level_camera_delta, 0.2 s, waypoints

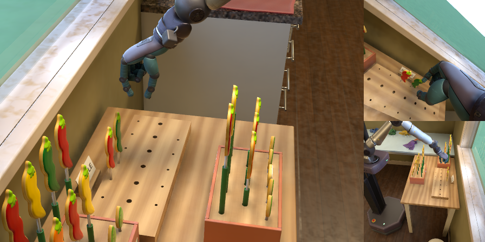R -87 593 999, -1 100 -6, -98 0 19, 13, tips 15 27 125, 16 67 126, 6 44 74, -9 40 66, -22 39 59. Base. Camera 863, 1 56 83, 100 -2 0

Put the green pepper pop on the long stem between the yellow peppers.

R446556535505500499501t500500500i500500500m500500500r500500500l501500499 B500501500
